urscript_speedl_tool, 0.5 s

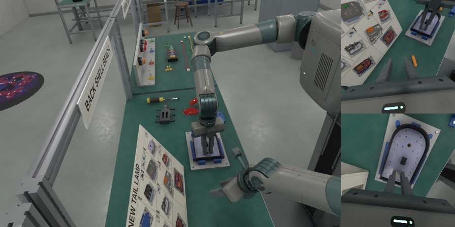R 88 810 780, -1 100 0, 97 1 23, 17. L 95 732 520, -39 81 45, 76 0 65, 40. Base. Camera 1705, -6 60 80, 100 10 0

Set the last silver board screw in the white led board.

speedl(in_tool([0.122, 0.076, -0.108, 0.00, -0.01, -1.08]), a=5) # right
rq_move(215) # right
speedl(in_tool([0.000, 0.000, 0.000, 0.00, 0.00, 0.00]), a=5) # left
rq_move(176) # left
set_base([0.000, 0.000, 0.000])
